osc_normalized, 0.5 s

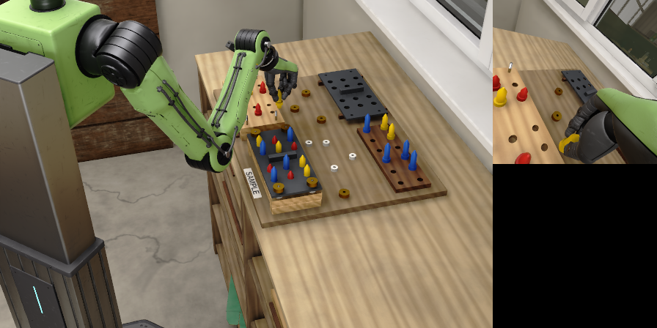R 554 -235 124, -1 0 -100, 96 -29 0, 6, tips 16 35 125, 24 57 126, 7 55 126, -10 41 61. Base. Camera -805 -963 1060, 68 42 -60, 50 -86 -4

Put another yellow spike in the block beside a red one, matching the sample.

[0.021, 0.111, -0.105, -0.012, -0.001, 0.117, 1.00, 0.000, 0.000, 0.000, 0.000, 0.000, 0.000, 0.000, 0.000, 0.000, 0.000, 0.000, 0.000, 0.000, 0.000, 0.000]
